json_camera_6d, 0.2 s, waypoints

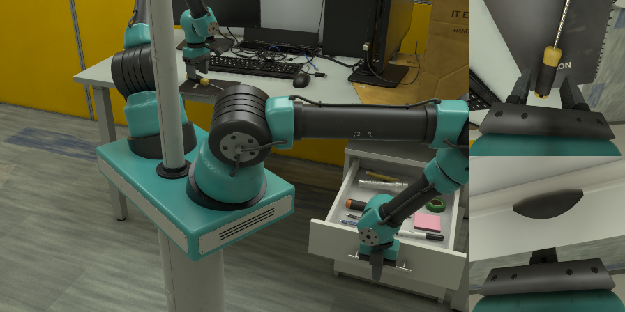R 385 314 1400, 7 89 45, 91 13 -39, 0. L -138 -314 1951, 2 87 49, -66 38 -65, 53. Camera 990, -2 -87 -49
{"right": {"position": [0.385, 0.314, 1.400], "rotation": [0.409, -0.432, 0.804, 0.910, 0.130, -0.394], "gripper": 0.000}, "left": {"position": [-0.138, -0.314, 1.951], "rotation": [0.755, 0.306, -0.580, -0.655, 0.382, -0.652], "gripper": 0.053}}

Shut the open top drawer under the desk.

{"right": {"position": [0.393, 0.305, 1.417], "rotation": [0.410, -0.417, 0.811, 0.910, 0.135, -0.391], "gripper": 0.000}, "left": {"position": [-0.143, -0.341, 1.925], "rotation": [0.755, 0.311, -0.577, -0.655, 0.378, -0.654], "gripper": 0.090}}
